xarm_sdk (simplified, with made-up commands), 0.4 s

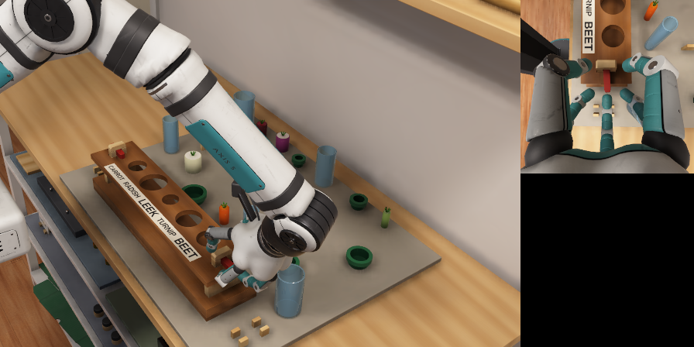R 454 -256 986, -1 61 -79, 59 -63 -50, 51, tips 0 -49 147, 46 -15 147, 18 25 147, -12 17 147, -29 -9 147. Base. Camera 3 -905 1729, 49 65 -58, 82 -58 4
arm.set_servo_cartesian([453.7, -255.7, 985.5, -147.6, -20.9, 30.6])
arm.set_gripper_position(272)
arm.move_thumb(0.0, -48.8, 147.1)
arm.move_index(46.0, -15.0, 146.6)
arm.move_middle(18.0, 24.5, 146.7)
arm.move_ring(-12.4, 16.5, 146.7)
arm.move_little(-28.9, -9.2, 146.9)
base.move(0.0, 0.0, 0.0)

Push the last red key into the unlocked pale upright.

arm.set_servo_cartesian([454.0, -245.4, 984.6, -147.5, -21.3, 30.6])
arm.move_index(45.3, -14.5, 146.5)
arm.move_middle(18.0, 24.4, 147.5)
arm.move_ring(-11.2, 16.2, 146.7)
arm.move_little(-28.4, -8.7, 147.1)
base.move(0.0, 0.1, 0.0)
